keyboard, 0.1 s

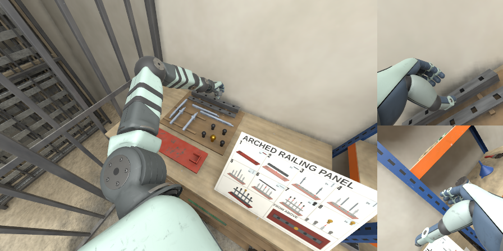R 499 258 -97, -7 -1 100, 99 13 7, 81, tips 13 -10 103, 18 89 104, 3 90 105, -11 90 102. L 182 542 659, 40 91 8, -45 28 -85, 40, tips 12 -13 104, 18 -66 105, 4 -65 105, -10 -67 102. Base. Head 54 52. Camera 687, 0 78 62, 100 0 0

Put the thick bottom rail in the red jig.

L> a6 f11 w14 i2 j2
